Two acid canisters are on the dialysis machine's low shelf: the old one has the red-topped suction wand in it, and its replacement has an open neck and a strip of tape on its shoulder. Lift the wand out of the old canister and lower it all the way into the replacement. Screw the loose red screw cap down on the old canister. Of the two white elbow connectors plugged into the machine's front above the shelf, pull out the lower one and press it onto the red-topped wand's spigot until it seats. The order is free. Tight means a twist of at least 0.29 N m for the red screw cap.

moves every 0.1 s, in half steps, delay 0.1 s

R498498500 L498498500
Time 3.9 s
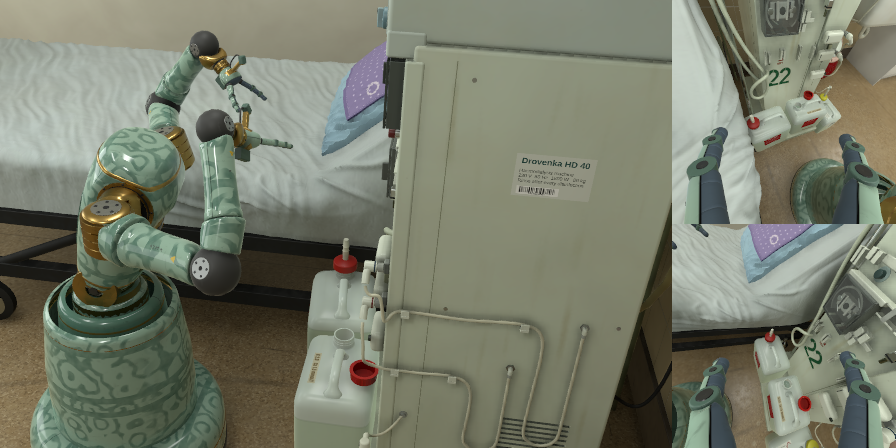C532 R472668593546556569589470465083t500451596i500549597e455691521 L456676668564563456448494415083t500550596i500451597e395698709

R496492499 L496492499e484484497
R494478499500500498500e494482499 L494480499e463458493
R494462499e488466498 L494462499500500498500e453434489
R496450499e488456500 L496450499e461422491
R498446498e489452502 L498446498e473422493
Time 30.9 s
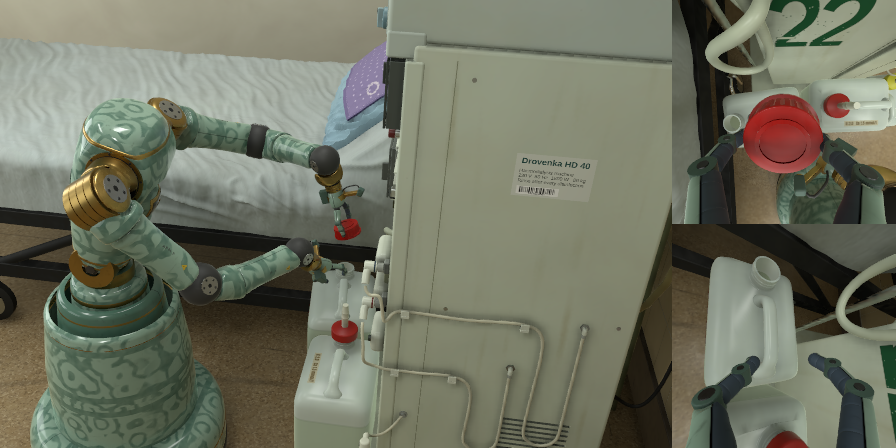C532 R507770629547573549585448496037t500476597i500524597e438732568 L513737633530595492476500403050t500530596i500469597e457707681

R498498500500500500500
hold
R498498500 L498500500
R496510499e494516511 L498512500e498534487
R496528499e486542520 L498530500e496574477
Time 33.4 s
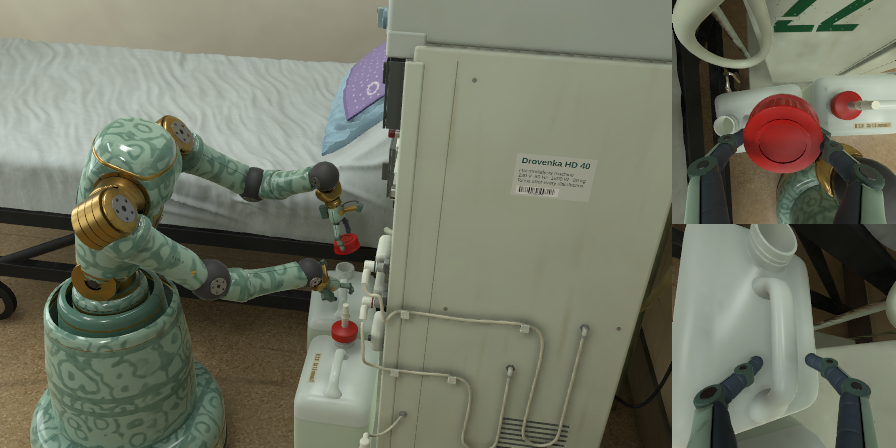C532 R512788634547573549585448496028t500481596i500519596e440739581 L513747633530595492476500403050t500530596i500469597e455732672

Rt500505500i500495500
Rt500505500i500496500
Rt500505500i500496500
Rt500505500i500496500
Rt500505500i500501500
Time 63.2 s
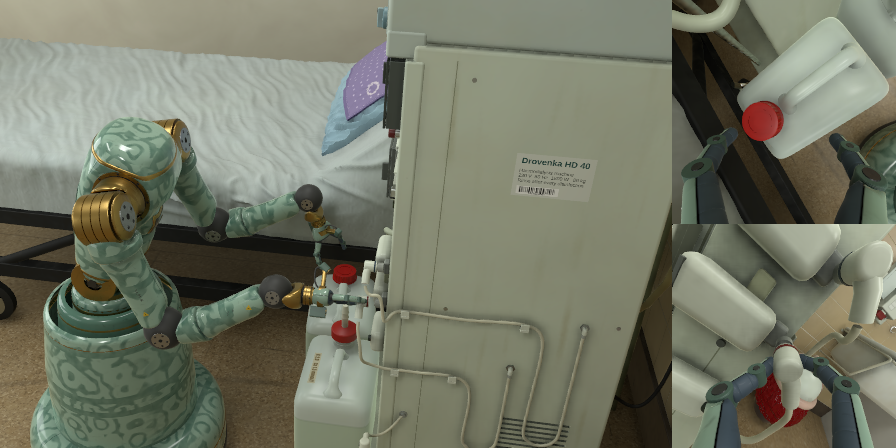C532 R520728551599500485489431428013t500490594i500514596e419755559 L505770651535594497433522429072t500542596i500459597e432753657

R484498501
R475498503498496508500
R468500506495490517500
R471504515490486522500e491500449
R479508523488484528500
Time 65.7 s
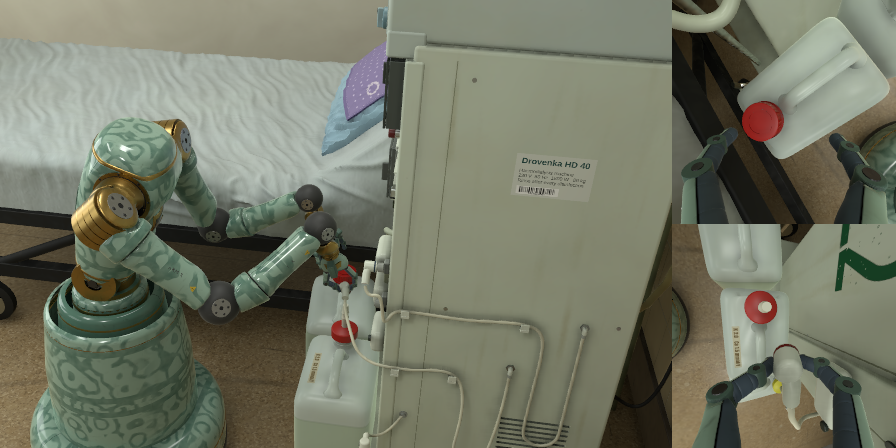C532 R512748589525596509597475498013t500490594i500514596e450733558 L506770651535594497433522429072t500542596i500459597e432753657

R503518539488484530500
R503518537488484530500
R502514531490486522500t500530476
R500508520493490515500
R498502510497496507500
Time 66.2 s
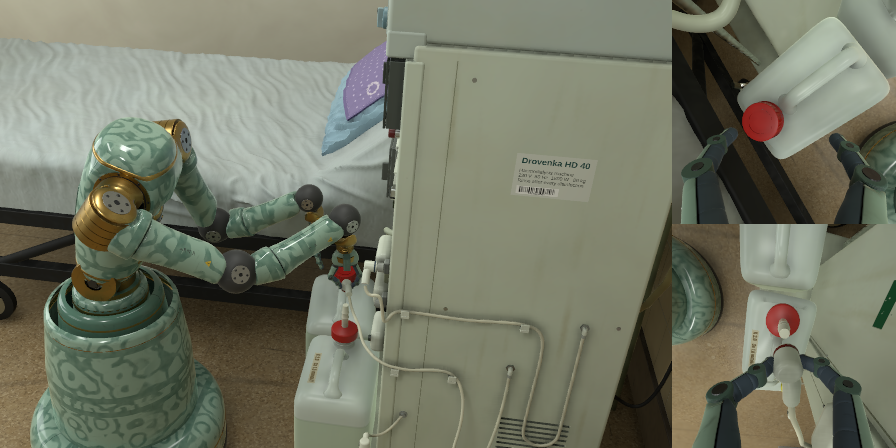C532 R513753598501600501599499513013t500490594i500514596e457722569 L506770651535594497433522429072t500542596i500459597e432753657

hold
hold
R496498499500500500500
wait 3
R496514497
R497530495
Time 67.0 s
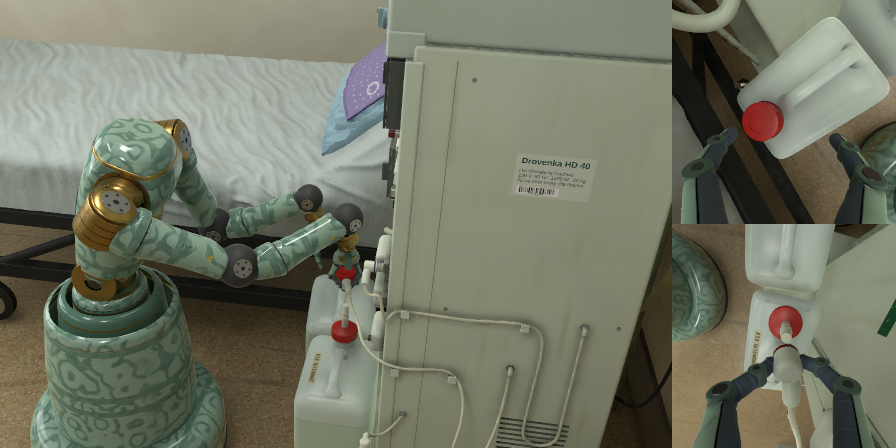C532 R513754598500600501599500513013t500490594i500514595e457722569 L506770651535594497433522429072t500542596i500459597e432753657

R497534495500500498500
R497532495
R496526497
R496520499
R498512500
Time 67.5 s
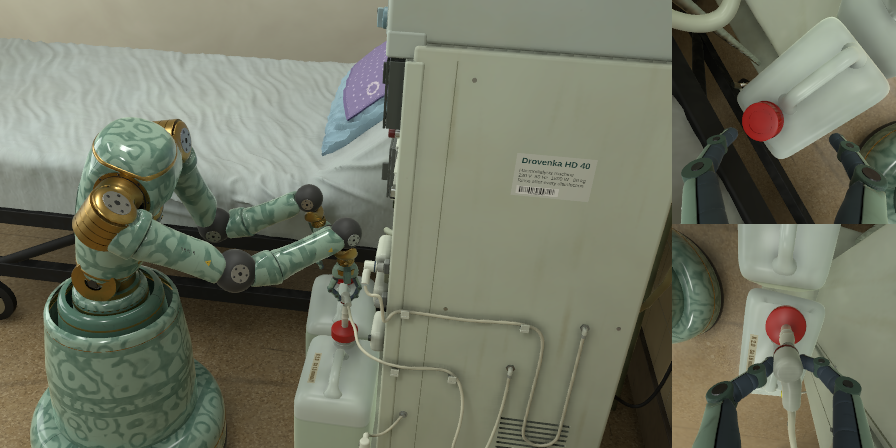C532 R513763597501600501599499514013t500490594i500514595e455725569 L506770651535594497433522429072t500542596i500459597e432753657

R498508500
R498506500
R496506499
R496508497
R496510497
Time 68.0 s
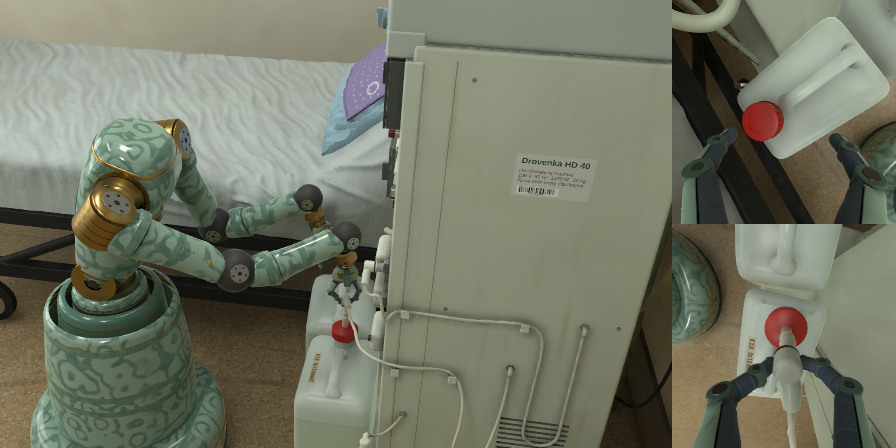C532 R513764598501600501599499514013t500490594i500515594e455725570 L505770651535594497433522429072t500542596i500459597e432753657

R496512499
R496514499t500530477i500459453
R496514497
R496516497
R496516497t500529478i500458455
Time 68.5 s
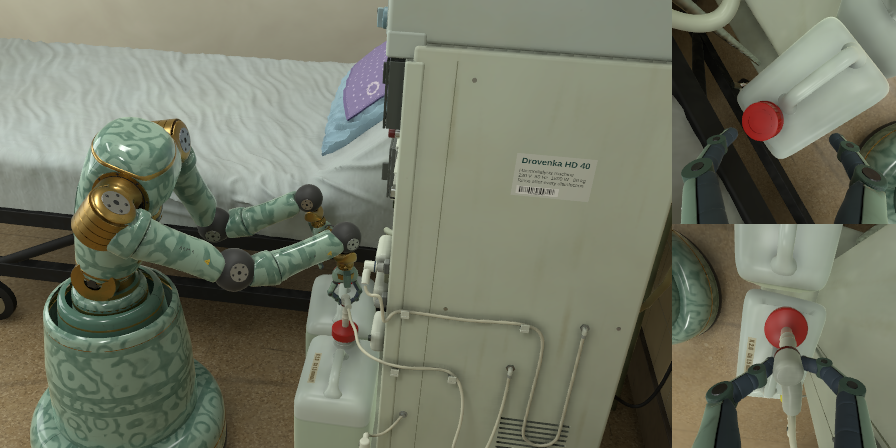C532 R513765598502600501599498514013t500491593i500515593e455724570 L505770651535594497433522429072t500542596i500459597e432753657

R496516497t500530474i500457459
hold
hold
hold
R496510497t500517491i500468483
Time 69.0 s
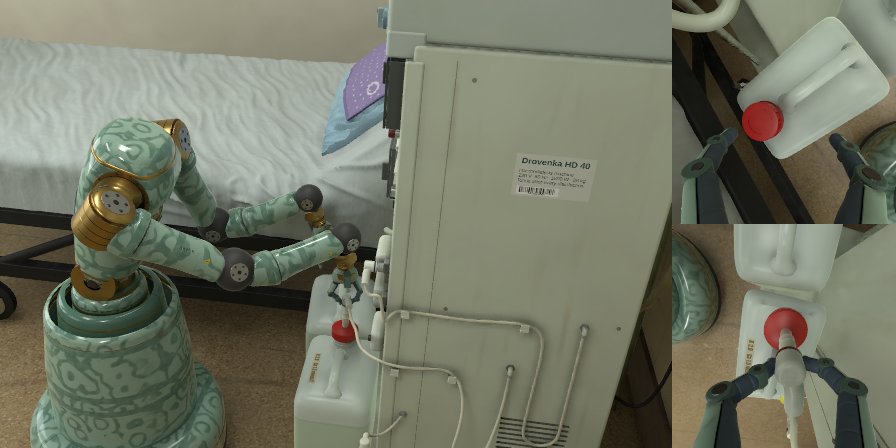C532 R513765598502600501599498514013t500492592i500516593e455724570 L505771651535594497433522429072t500542596i500459597e432753657

R497508495t500500501i500492499
R497504495t500498500i500501500
R494498497t500497500i500504500
R494474497500502500500t500492501i500507501
R494448497502504498500t500488502i500508502
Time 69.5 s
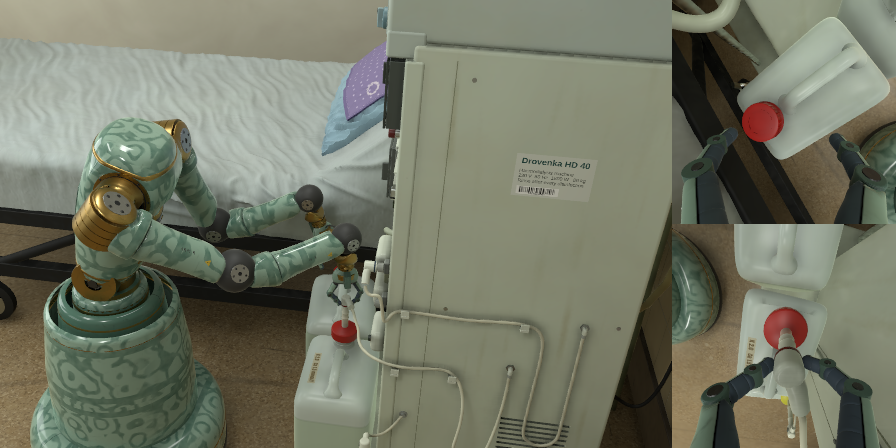C532 R513763598501600501599499513022t500486593i500520594e455725569 L506771651535594497433522429072t500542596i500459597e432753657

R483436493509514498500t500490502i500504502
R470438488515524497500t500494502
R463448483519528496500i500500501
R461458480520530494500e477534463
R461464482520532494500e479530459
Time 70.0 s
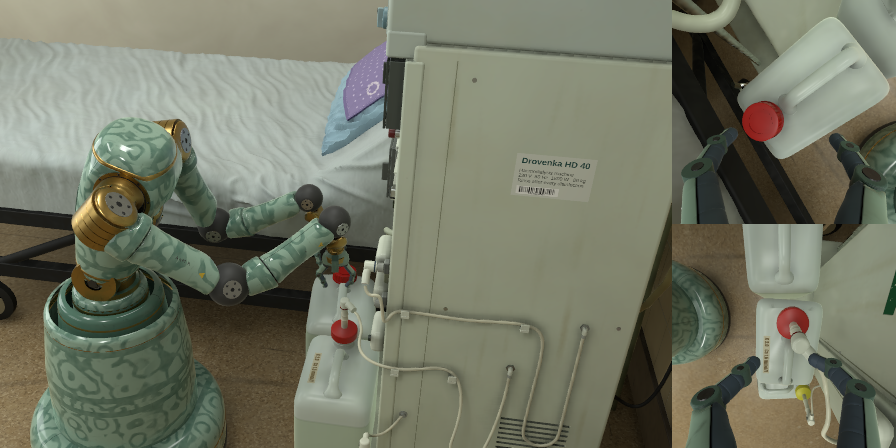C532 R506749595506599513600495492038t500476596i500524596e451731562 L506770651535594497433522429072t500542596i500459597e432753657

R462468485519530496500e480524464
R468474488517524497500e483518474
R478480490513516498500e489510482
R489490494506508499500
hold
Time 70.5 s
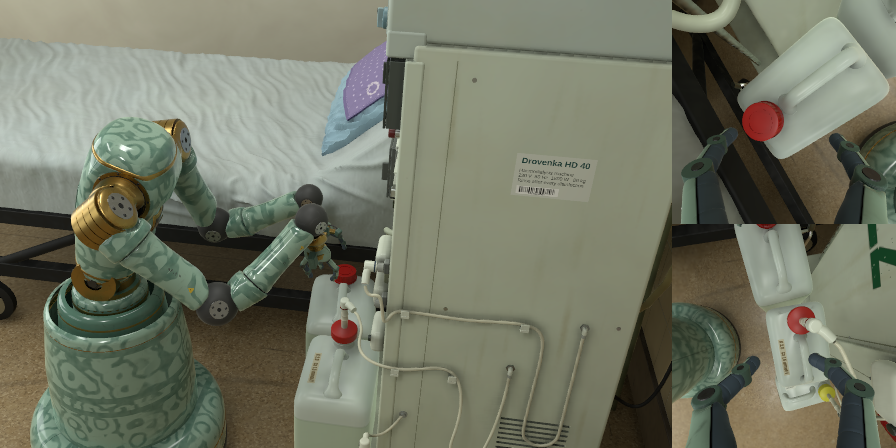C532 R499743592512596524596494473038t500476596i500524597e448736556 L506770651535594497433522429072t500542596i500459597e432753657

R498498500
hold
hold
hold
hold
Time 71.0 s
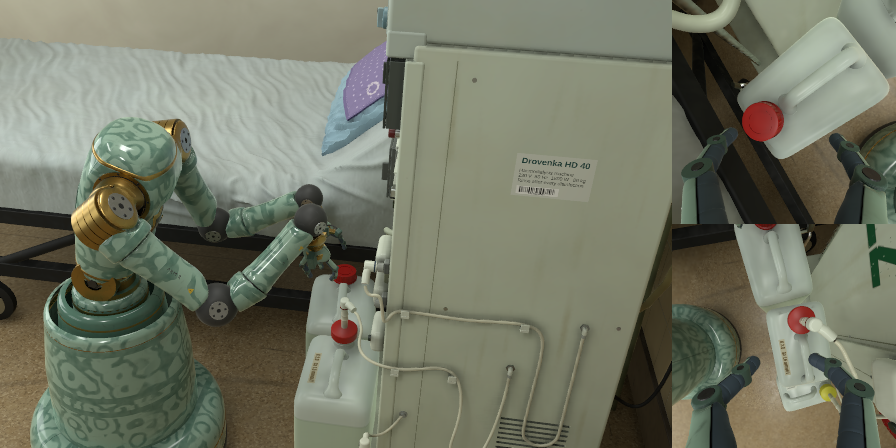C532 R499743592512596524596494473038t500476596i500524597e448736556 L506770651535594497433522429072t500542596i500459597e432753657

hold
hold
hold
hold
hold
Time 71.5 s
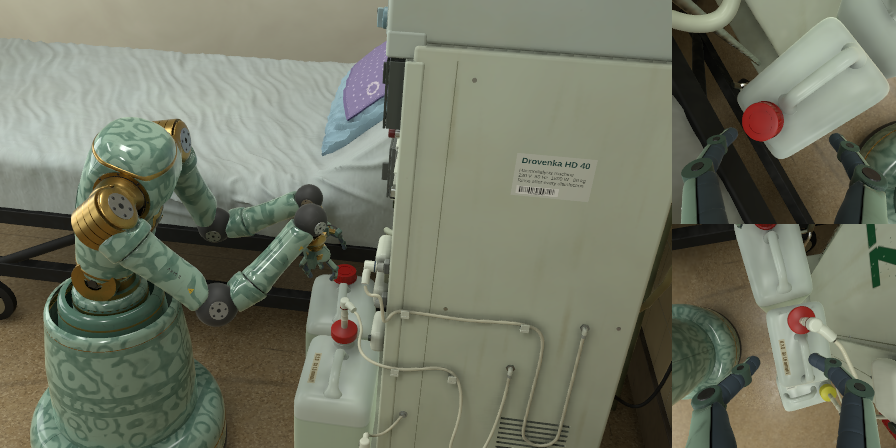C532 R499743592512596524596494473038t500476596i500524597e448736556 L506770651535594497433522429072t500542596i500459597e432753657

hold
hold
hold
hold
hold
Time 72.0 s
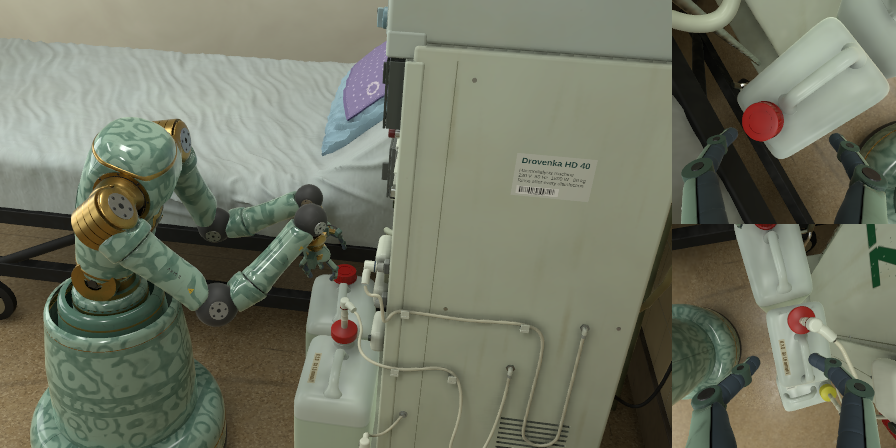C532 R499743592512596524596494473038t500476596i500524597e448736556 L506770651535594497433522429072t500542596i500459597e432753657

done
